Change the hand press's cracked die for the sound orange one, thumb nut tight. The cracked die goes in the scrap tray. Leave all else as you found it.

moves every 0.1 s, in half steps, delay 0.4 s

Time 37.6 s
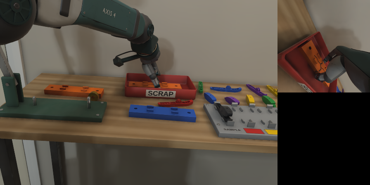C524 R519569426542591499502500600025t515517624i515570625m507545563e455505323

R483430496502512511500t500501500m500499507
R459428493503512516500t500502500m500500506
R426456484503510516500
R402484478503508516500
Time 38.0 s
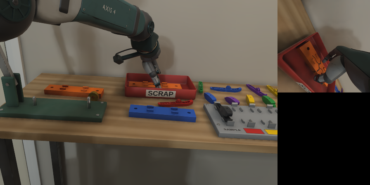C524 R519567426541591499503500600036t515511624i515579626m507544565e455503322

R393496476503508516500
R391498477501506517500
R388500477501506517500
R388502477501506517500
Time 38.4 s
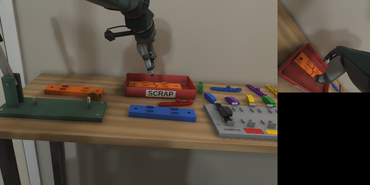C524 R510554424532595498511498599035t515512624i515581625m507543573e451491319

R390500476501506517500
R391500477499506517500
R394500480499504517500
R409506483499502514500
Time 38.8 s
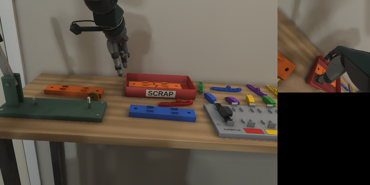C524 R487554419520598499516497599035t515512624i515581625m507543574e441475314

R437520488
R466528495498500504500
R486518499
hold
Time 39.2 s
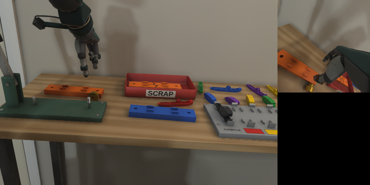C524 R464554414508600500521499598035t515512624i515581625m507543574e432466308

hold
hold
R501512502t500499500i500501500
R500524500
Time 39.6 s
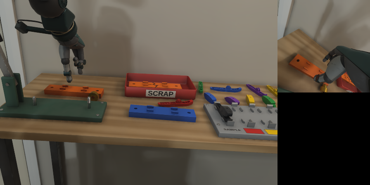C524 R455558412504600499521500598035t515512624i515581625m507543574e429465308

R500538500501502502500i500501500
R498546501
R500542500
R500532500
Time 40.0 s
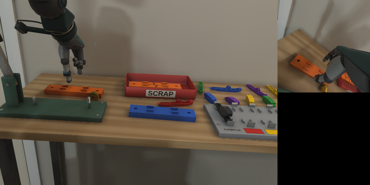C524 R455559412504600499521500598035t515512624i515581625m507543574e429465308

R500518500
R500512500
R500506500
hold
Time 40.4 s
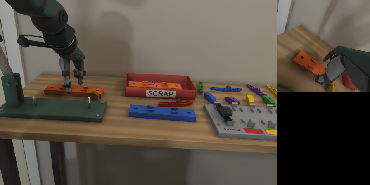C524 R454568412504600499522500598036t515511624i515582625m507543574e430468311

hold
Rt500505500i500495500
hold
Rt500505500i500495500
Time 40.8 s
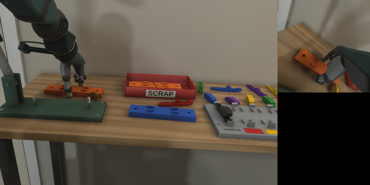C524 R455570412504600499522500598036t515511624i515582625m507543574e430469313

Rt500504500i500495500
Rt500504500i500494500
Rt500504500i500494500
Rt500504500i501494500
Rt500503499i501496499
